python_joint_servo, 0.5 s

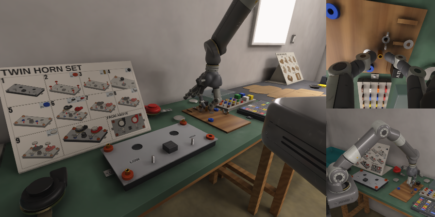R joints 1 47 10 92 -22 46 -30, 662 71 41, 3 2 -100, 85 52 4, 16, tips 0 -21 175, 30 125 157, 0 18 178, -30 125 157. Torso joints 759. Camera -110 383 327, 93 -10 -36, -11 -99 0
arm.servo_j([0.021, 0.812, 0.181, 1.614, -0.390, 0.809, -0.521])
arm.gripper.move(0.016)
arm.move_thumb(0.000, -0.021, 0.175)
arm.move_index(0.030, 0.125, 0.157)
arm.move_middle(0.000, 0.018, 0.178)
arm.move_ring(-0.030, 0.125, 0.157)
torso.move(0.759)

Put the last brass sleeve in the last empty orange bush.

arm.servo_j([0.021, 0.814, 0.180, 1.616, -0.389, 0.803, -0.519])
arm.gripper.move(0.007)
arm.move_thumb(0.000, -0.017, 0.176)
arm.move_index(0.030, 0.124, 0.157)
arm.move_middle(0.000, 0.013, 0.178)
arm.move_ring(-0.030, 0.124, 0.158)
